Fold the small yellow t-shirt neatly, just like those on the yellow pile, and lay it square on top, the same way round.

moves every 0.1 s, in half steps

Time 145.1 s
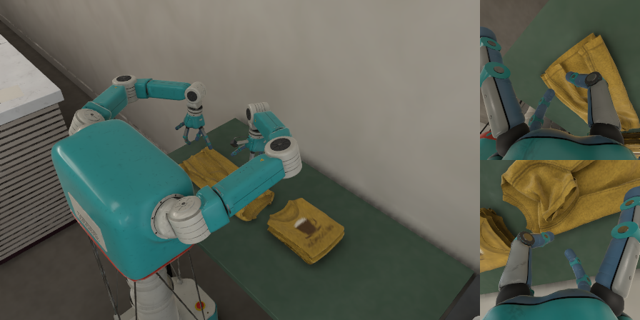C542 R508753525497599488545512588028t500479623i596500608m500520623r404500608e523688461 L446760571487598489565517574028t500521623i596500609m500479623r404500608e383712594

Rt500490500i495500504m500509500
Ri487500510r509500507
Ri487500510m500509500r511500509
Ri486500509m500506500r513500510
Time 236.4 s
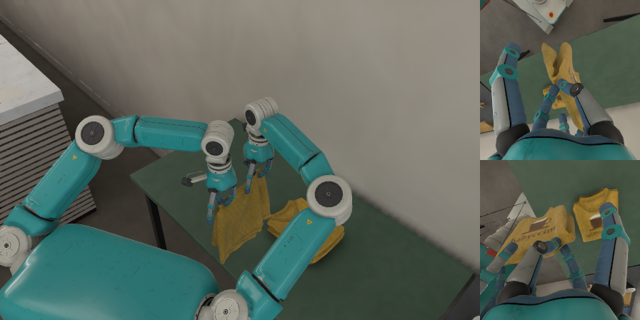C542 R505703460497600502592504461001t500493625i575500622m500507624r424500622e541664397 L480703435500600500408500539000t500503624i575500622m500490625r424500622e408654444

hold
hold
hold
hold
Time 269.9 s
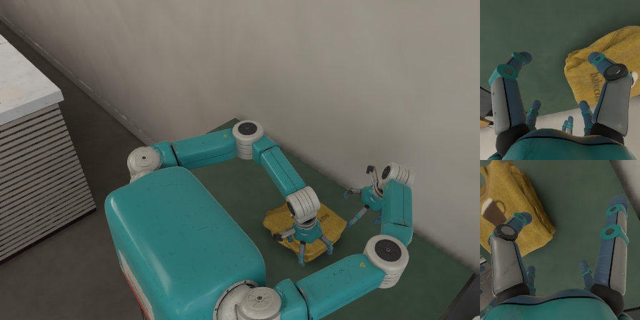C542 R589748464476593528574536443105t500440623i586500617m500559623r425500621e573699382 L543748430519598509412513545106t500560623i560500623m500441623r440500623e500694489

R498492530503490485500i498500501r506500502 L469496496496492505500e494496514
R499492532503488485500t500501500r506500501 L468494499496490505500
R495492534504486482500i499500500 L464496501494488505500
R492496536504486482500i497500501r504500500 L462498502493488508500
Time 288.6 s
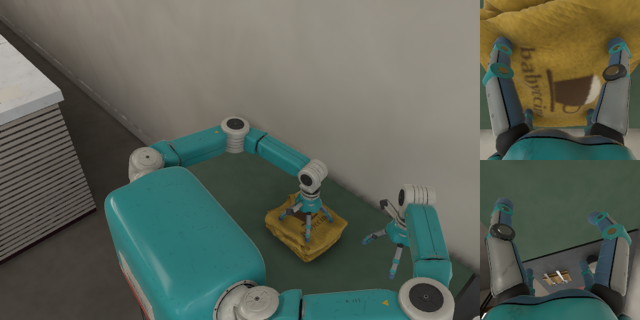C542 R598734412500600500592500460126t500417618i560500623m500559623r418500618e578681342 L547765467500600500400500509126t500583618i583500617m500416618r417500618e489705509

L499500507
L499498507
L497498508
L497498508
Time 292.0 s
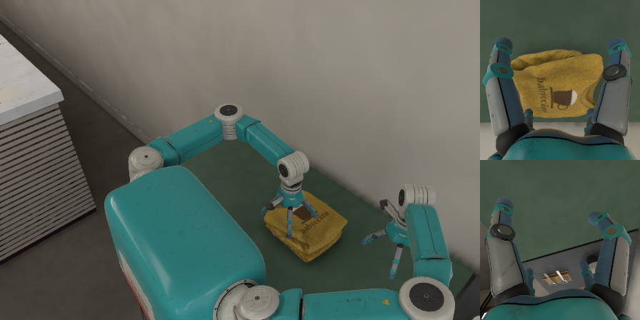C542 R598734412500600500592500460126t500417618i560500623m500559623r418500618e578680342 L530748458500600500400500508126t500583618i583500617m500416618r417500618e485696515

L464500467500498500500
L465502469
L468502469
L470502473
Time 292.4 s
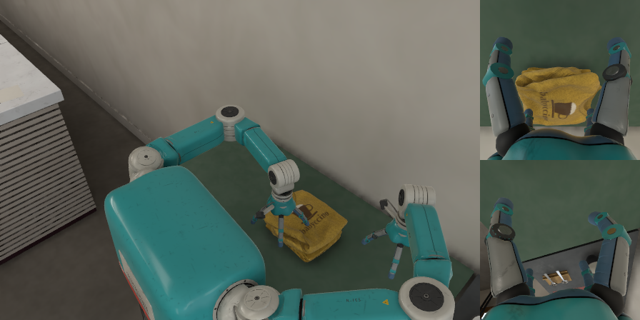C542 R598734412500600500592500460126t500417618i560500623m500559623r418500618e578680342 L523749451500600500400500507126t500583618i583500617m500416618r417500618e486696513

L474502476
L477504478
L479504482
L483502484
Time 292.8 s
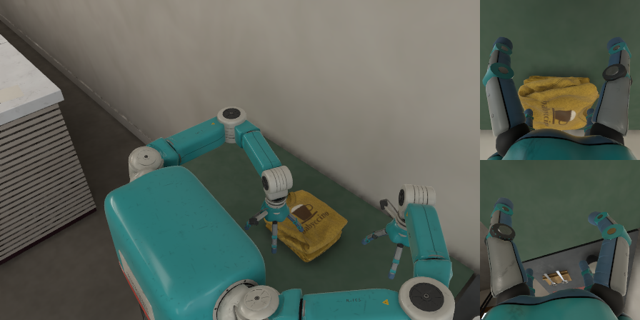C542 R598734412500600500592500460126t500417618i560500623m500559623r418500618e578680342 L518750447500600500400500507126t500583618i583500617m500416618r417500618e488697512

L487500489498498501500
hold
L496498497500500500500
hold
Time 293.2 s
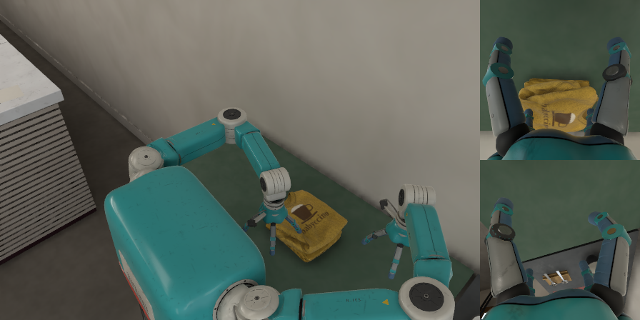C542 R598734412500600500592500460126t500417618i560500623m500559623r418500618e578680342 L517750446500600500400500507126t500583618i583500617m500416618r417500618e488698512

hold
Lr493500495
Lr491500493
Lr491500493
Lr491500492
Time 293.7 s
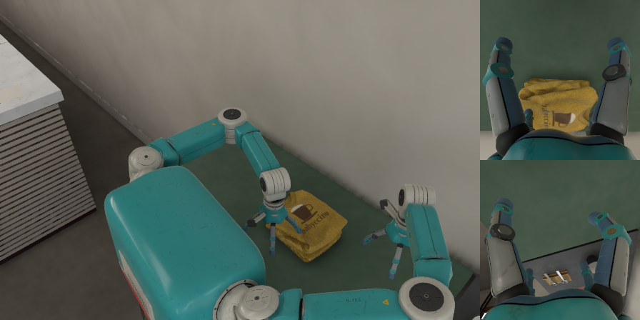C542 R598734412500600500592500460126t500417618i560500623m500559623r418500618e578680342 L517750446500600500400500507126t500583618i583500617m500416618r410500613e488698512

Lr493500494
hold
hold
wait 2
L497498495500504500500
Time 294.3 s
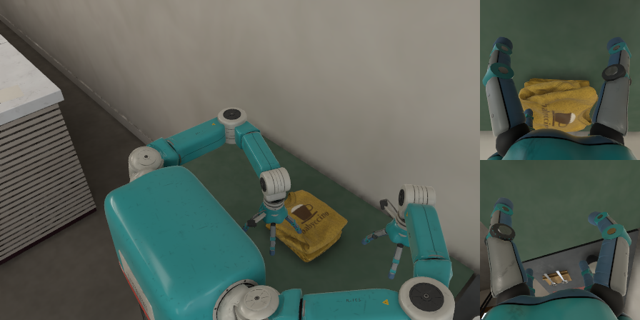C542 R598734412500600500592500460126t500417618i560500623m500559623r418500618e578680342 L517750446500600500400500507126t500583618i583500617m500416618r403500607e488698512

L493498490500510500500
L488498486500512500500
L487498484498514501500
L487498484498516501500
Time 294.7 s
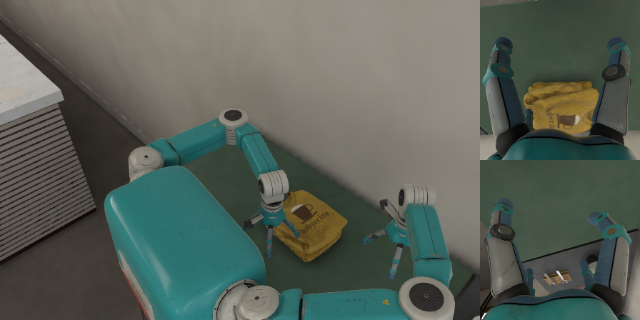C542 R598734412500600500592500460126t500417618i560500623m500559623r418500618e578680342 L515751443499600499401499515126t500583618i583500617m500416618r403500607e489698510

L486498482500518500500
L486500482500520500500
L484502482498524501500
L484502482498524501500
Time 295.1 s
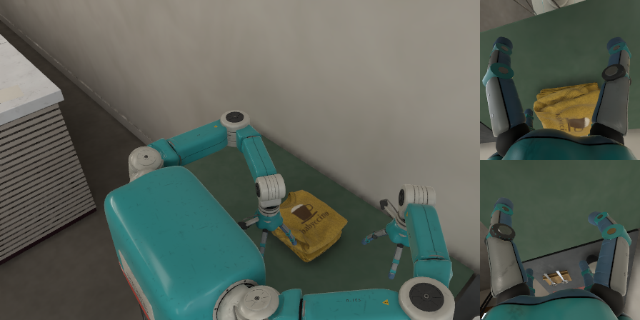C542 R598734412500600500592500460126t500417618i560500623m500559623r418500618e578680342 L512751439499600499405499531126t500583618i583500617m500416618r403500607e490699508

L484504483498524501500
L483504484498526501500
L481506485498526501500
L485508488497526499500
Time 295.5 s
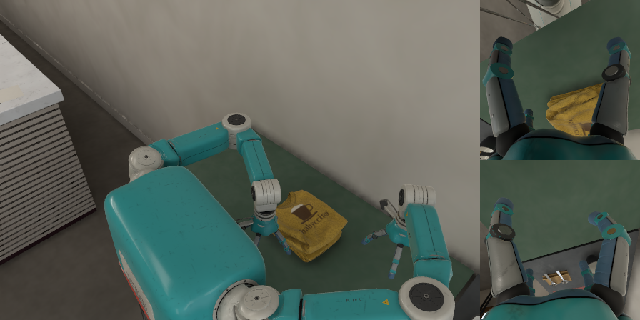C542 R598734412500600500592500460126t500417618i560500623m500559623r418500618e578680342 L509753436498600498412499548126t500583618i583500617m500416618r403500607e491700507

L485508490497528499500
L486508491498528501500
L487510493498526501500
L488512495500526500500
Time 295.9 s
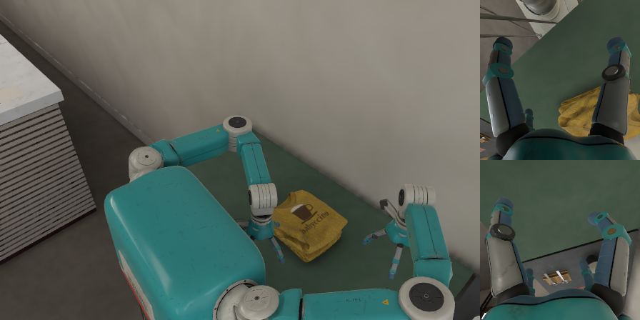C542 R598734412500600500592500460126t500417618i560500623m500559623r418500618e578680342 L506755434497600496424500565126t500583618i583500617m500416618r403500607e491702506

L489514497500526500500
L487522498498524501500
L487530500500522500500
L489536501499520498500
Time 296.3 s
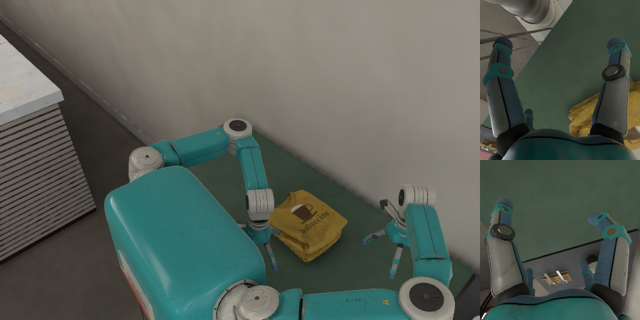C542 R598734412500600500592500460126t500417618i560500623m500559623r418500618e578680342 L504759434496600496436500577126t500583618i583500617m500416618r403500607e491705506

L492540502499518498500
L495538503500516500500
L497534499500512500500
L502530499
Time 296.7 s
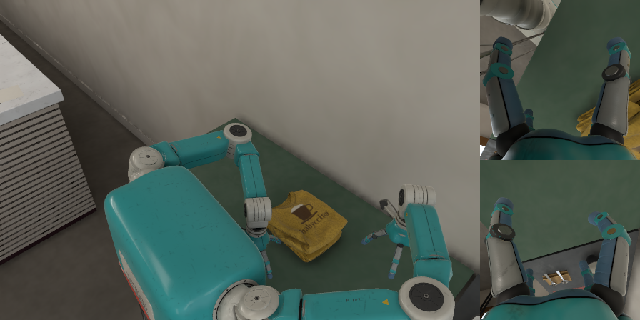C542 R598734412500600500592500460126t500417618i560500623m500559623r418500618e578680342 L502769434496600497448501585126t500583618i583500617m500416618r403500607e490710506

L504526500
L504514503
L505502504
L504496507
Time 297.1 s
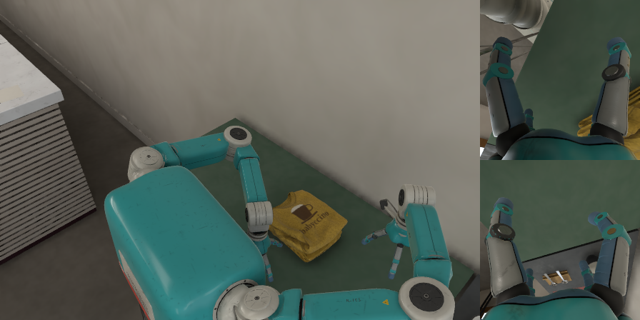C542 R598734412500600500592500460126t500417618i560500623m500559623r418500618e578680342 L504773435496600497448501585126t500583618i583500617m500416618r403500607e490713507

L504496507
L504496507
L505494506
L505492506
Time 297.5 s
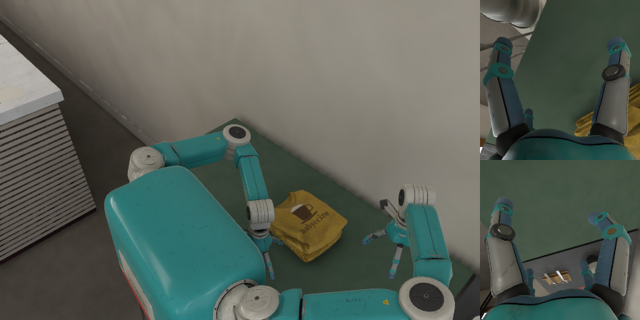C542 R598734412500600500592500460126t500417618i560500623m500559623r418500618e578680342 L505773437496600497448501585126t500583618i583500617m500416618r403500607e489712508

L506488508
L505486509
L505486509
L506488511
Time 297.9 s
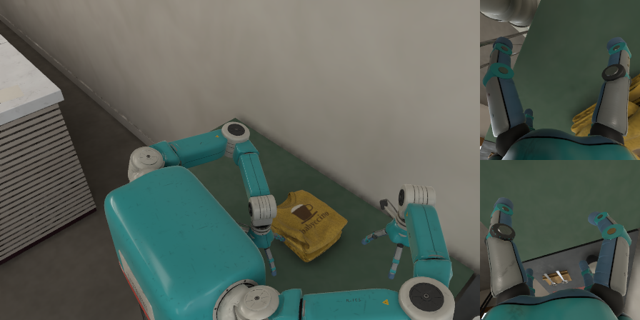C542 R598734412500600500592500460126t500417618i560500623m500559623r418500618e578680342 L506770439496600497448501585126t500583618i583500617m500416618r403500607e488710509

L508490511
L507492514
L507496514
L508498516
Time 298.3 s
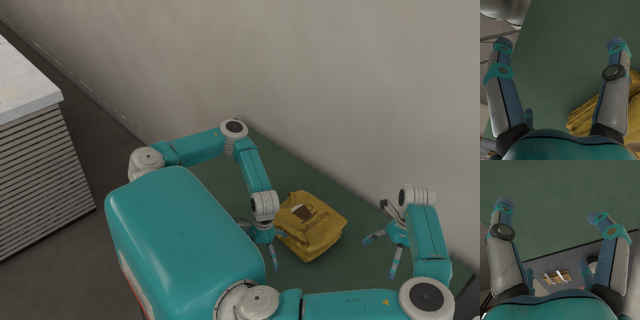C542 R598734412500600500592500460126t500417618i560500623m500559623r418500618e578680342 L508769442496600497448501585126t500583618i583500617m500416618r403500607e487709511

L507498517
L507498517
L505498513
L502498512
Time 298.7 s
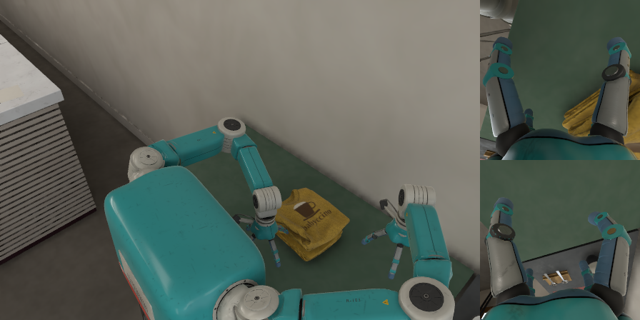C542 R598734412500600500592500460126t500417618i560500623m500559623r418500618e578680342 L510769445496600497448501585126t500583618i583500617m500416618r403500607e486709514

L499498512
L495498512
L492498511
L492500511
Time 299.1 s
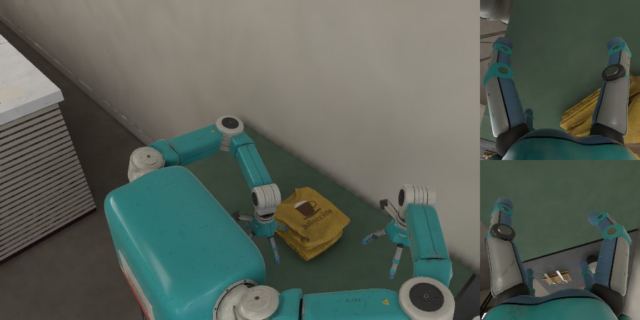C542 R598734412500600500592500460126t500417618i560500623m500559623r418500618e578680342 L509769448496600497448501586126t500583618i583500617m500416618r403500607e484709516

L492500511
L489498510
L489498508
L492498506
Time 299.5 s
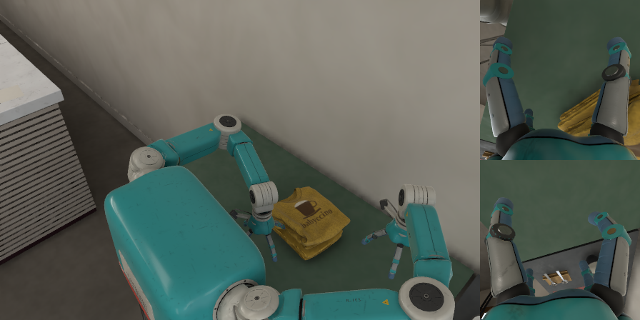C542 R598734412500600500592500460126t500417618i560500623m500559623r418500618e578680342 L507769450496600497448501586126t500583618i583500617m500416618r403500607e482709518

L494498505
hold
hold
L497496499
hold
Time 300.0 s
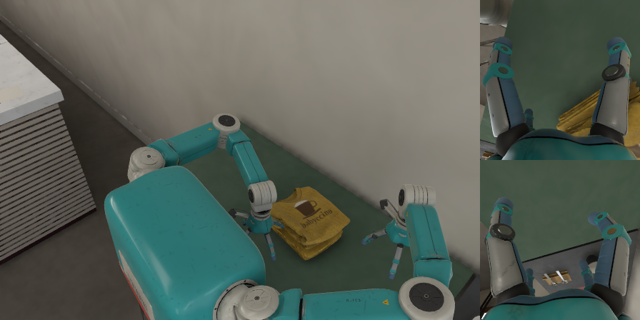C542 R598734412500600500592500460126t500417618i560500623m500559623r418500618e578680342 L507769451496600497448501585126t500583618i583500617m500416618r403500607e481709519

hold
L491498491
L483498484
L476498481
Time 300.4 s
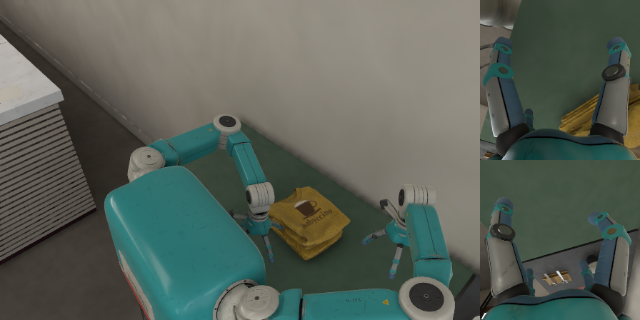C542 R598734412500600500592500460126t500417618i560500623m500559623r418500618e578680342 L504769449496600497448501585126t500583618i583500617m500416618r403500607e482709518

L475496484
L476494492
L479490502e495492507
L474482511e490480515
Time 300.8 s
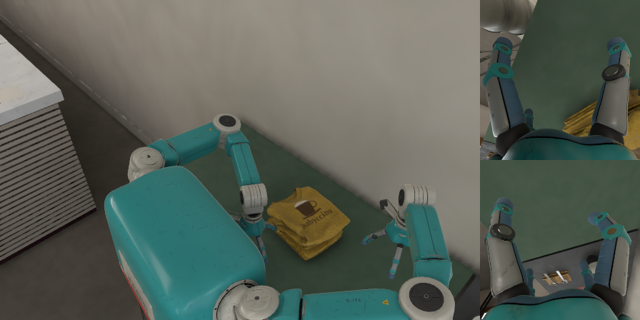C542 R598734412500600500592500460126t500417618i560500623m500559623r418500618e578680342 L500768448496600497448501585126t500583618i583500617m500416618r403500607e482708518

L471472518e482482521
L470466520500498500500e477480526
L468468521502496499500
L469468523502492499500
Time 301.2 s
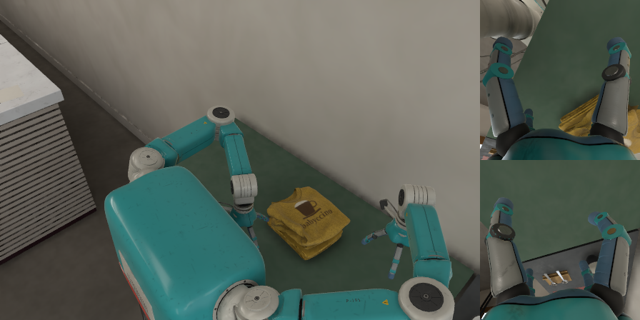C542 R598734412500600500592500460126t500417618i560500623m500559623r418500618e578680342 L493761453496600497446501584126t500583618i583500617m500416618r403500607e477704523

L473468526502488499500
L476468528502486499500
L479468529502486499500
L481470528502488499500
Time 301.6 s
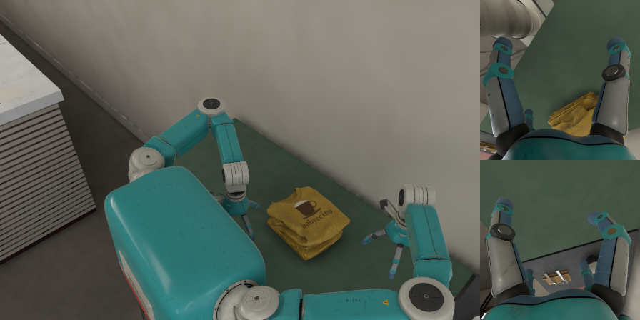C542 R598734412500600500592500460126t500417618i560500623m500559623r418500618e578680342 L488755459498600498438500578126t500583618i583500617m500416618r403500607e470698529

L484472529504488498500
L485474528504488498500
L487474527502490499500e467498519
L491476525502492499500e474574516
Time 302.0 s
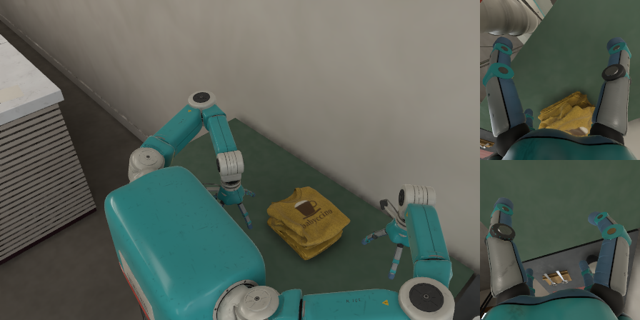C542 R598734412500600500592500460126t500417618i560500623m500559623r418500618e578680342 L486750464499600499432500573126t500583618i583500617m500416618r403500607e463695533

L492480523502492499500e487648498
L492484520500492500500e493644483
L495488516500492500500e496600480
L497492508e501552484
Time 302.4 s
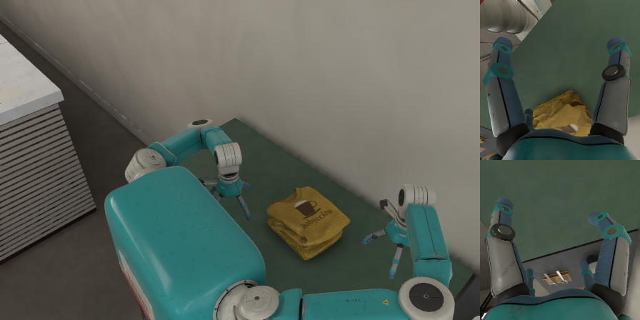C542 R598734412500600500592500460126t500417618i560500623m500559623r418500618e578680342 L484747469499600499428500569126t500583618i583500617m500416618r403500607e461722531

L499496503e501518493
L500498500502500499500
hold
Rt500513505i520500496m500511500r486500490 L497496499t500490505i513500491m500511505r501500501
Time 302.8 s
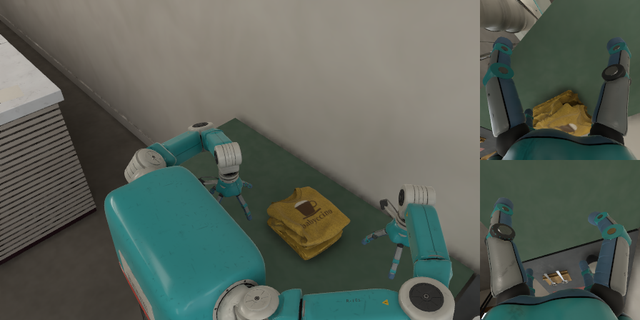C542 R598734412500600500592500460126t500418618i561500623m500559623r417500618e578680342 L484747469500600500428500569126t500583618i584500617m500417618r403500607e461724530

R495496496t500510505i534500487m500514500 L496494509
R493492490i528500489m500511500 L495492521
R493490486i517500490 L493492531t500497502
R491490482i507500495 L492490536e456480528
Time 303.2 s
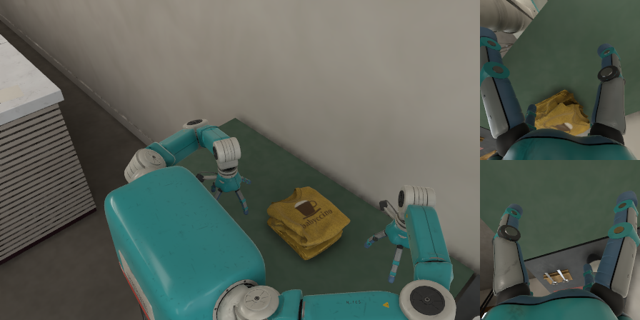C542 R597733410500600500592500460126t500427623i592500612m500573623r404500609e577680341 L483745475500600500428500569126t500573623i596500609m500427622r404500608e456723533

R487490480i505500496 L492488540e449462532
R486490478 L493486547e439452534
R488488477 L491486552e427444534
R485488476 L489484556e422436528
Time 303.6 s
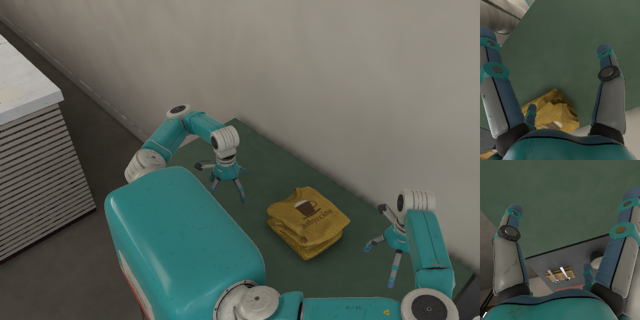C542 R594731405500600500592500460126t500428623i596500609m500573623r404500608e576679336 L482743486500600500428500569126t500573623i596500609m500427623r404500608e443713540

R484486474 L490484557e419434522
R484486474 L490484557e425446512
R484486474 L490484557
R485488476 L490484555502500499500
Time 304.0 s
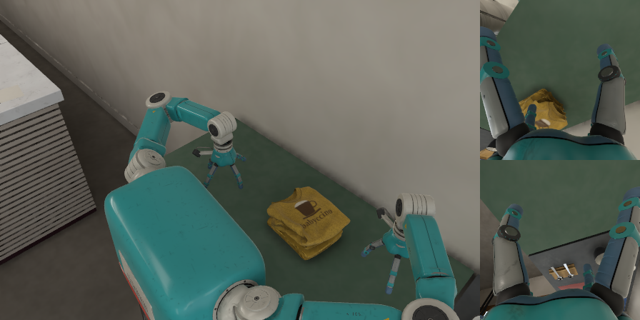C542 R591729400500600500591500460126t500427623i596500609m500573623r404500608e575677330 L480740498500600500428500569126t500573623i596500609m500427623r404500608e427701543

R487490475 L491486552
R488488477 L492486549
R487490480 L492488545
R489490483 L491488539
